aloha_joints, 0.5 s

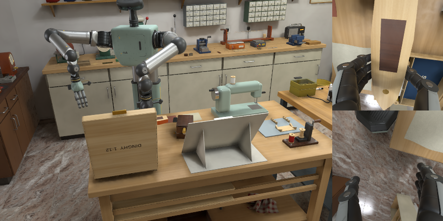R joints 114 59 -128 124 -68 0 106, 423 -302 950, 1 1 -100, 71 71 1, 126, tips 0 -75 145, 23 74 147, 0 74 147, -23 74 147. L joints 98 29 -116 73 -72 18 -19, 602 228 933, -9 -5 -99, 89 44 -10, 60, tips 0 41 145, 23 -36 147, 0 -36 146, -23 -36 147. Torso joints 785. Base. Camera 2018 709 1675, -88 -23 -41, -23 97 -4
[1.703, 0.501, -2.023, 1.281, -1.261, 0.316, -0.333, 0.47, 0.000, 0.041, 0.145, 0.023, -0.036, 0.147, 0.000, -0.036, 0.146, -0.023, -0.036, 0.147, 1.988, 1.025, -2.236, 2.167, -1.187, 0.007, 1.855, 1.00, 0.000, -0.075, 0.145, 0.023, 0.074, 0.147, 0.000, 0.074, 0.147, -0.023, 0.074, 0.147, 0.785, 0.000, 0.000, 0.000]

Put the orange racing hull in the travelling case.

[1.617, 0.166, -2.025, 0.933, -1.257, 0.388, -0.327, 0.36, 0.000, 0.025, 0.142, 0.023, -0.027, 0.145, 0.000, -0.028, 0.145, -0.023, -0.027, 0.145, 1.989, 1.026, -2.236, 2.167, -1.187, 0.007, 1.854, 1.00, 0.000, -0.075, 0.145, 0.023, 0.074, 0.147, 0.000, 0.074, 0.147, -0.023, 0.074, 0.147, 0.785, 0.000, 0.000, 0.000]
